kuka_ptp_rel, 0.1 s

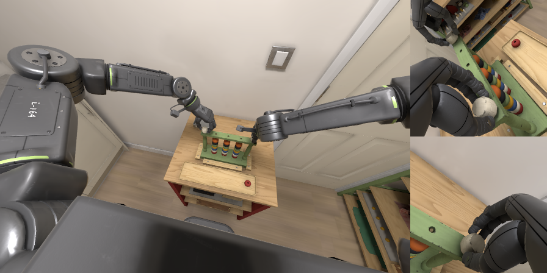R joints 115 28 -135 123 52 -63 118, 481 -113 1011, -1 0 -100, 98 -18 -1, 21, tips 12 23 104, 20 56 105, 5 57 105, -8 34 49, -18 33 44. L joints 103 39 -122 98 131 -41 -59, 486 94 1010, 0 2 -100, 4 100 2, 21, tips 12 -22 104, 20 -55 106, 5 -57 105, -8 -34 49, -18 -33 44. Torso joints 807. Base. Head 12 54. Camera 125 16 1467, 57 12 -81, 21 -98 0

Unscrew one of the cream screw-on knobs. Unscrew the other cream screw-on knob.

R: PTP_REL {A1 -2.02, A2 4.11, A3 2.16, A4 -0.58, A5 -0.19, A6 4.68, A7 -10.91}
R: GRIP(6.4)
L: PTP_REL {A1 5.83, A2 -3.85, A3 -8.17, A4 3.11, A5 -5.57, A6 8.91, A7 15.25}
L: GRIP(6.2)
